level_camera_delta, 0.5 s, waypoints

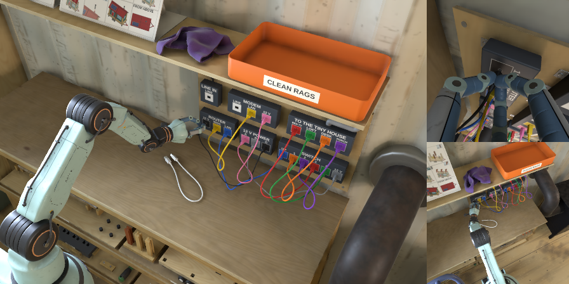R -54 1152 1274, 78 25 57, 34 -94 -4, 2, tips 0 -11 146, 2 2 142, -9 10 146. Base. Camera 1298, 0 70 72, 100 0 0

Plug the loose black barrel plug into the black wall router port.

R498500494500500500498t499512494i493496495m515487489 B501500500
